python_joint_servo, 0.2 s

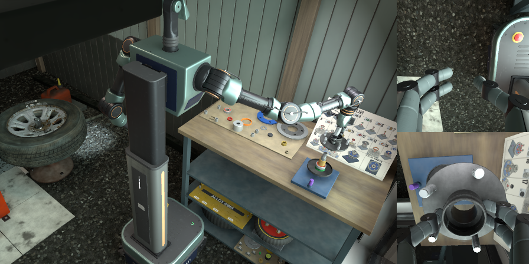R joints 47 52 46 34 -104 -36, 485 -686 1074, 0 0 -100, 100 3 0, 51, tips 0 -33 145, 12 35 147, -12 34 147. L joints -32 8 72 0 -41 89, 105 330 594, -2 12 -99, -8 -99 -12, 30, tips 0 24 145, 12 -23 147, -12 -23 147. Torso joints 821. Base. Camera -920 -856 2028, 65 45 -62, 61 -79 6
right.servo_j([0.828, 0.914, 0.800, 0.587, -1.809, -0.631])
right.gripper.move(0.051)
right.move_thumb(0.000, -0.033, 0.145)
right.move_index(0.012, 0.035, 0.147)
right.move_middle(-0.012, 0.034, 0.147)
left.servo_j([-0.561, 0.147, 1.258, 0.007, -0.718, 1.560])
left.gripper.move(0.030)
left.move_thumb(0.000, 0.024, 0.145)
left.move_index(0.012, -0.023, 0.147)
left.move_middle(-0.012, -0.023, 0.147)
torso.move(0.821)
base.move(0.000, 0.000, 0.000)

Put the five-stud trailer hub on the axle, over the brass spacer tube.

right.servo_j([0.804, 0.928, 0.839, 0.615, -1.826, -0.613])
right.gripper.move(0.036)
right.move_thumb(0.000, 0.005, 0.128)
right.move_index(0.012, 0.001, 0.136)
right.move_middle(-0.012, 0.003, 0.137)
left.servo_j([-0.560, 0.148, 1.254, 0.011, -0.713, 1.558])
left.move_thumb(0.000, 0.024, 0.146)
